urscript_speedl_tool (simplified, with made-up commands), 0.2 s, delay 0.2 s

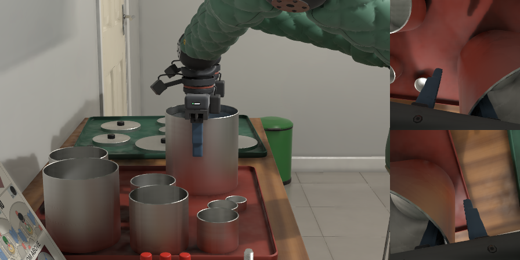R 23 363 1498, 0 100 0, 10 0 100, 27. L 7 364 1325, 0 100 0, 9 0 100, 39. Base. Camera 479, 0 24 97, 100 0 0

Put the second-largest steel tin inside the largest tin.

right: speedl(in_tool([0.000, -0.004, 0.003, 0.00, 0.00, 0.00]), a=5)
right: rq_move(196)
left: speedl(in_tool([0.000, 0.006, 0.001, 0.00, 0.00, 0.00]), a=5)
left: rq_move(167)
set_base([0.000, 0.000, 0.00])
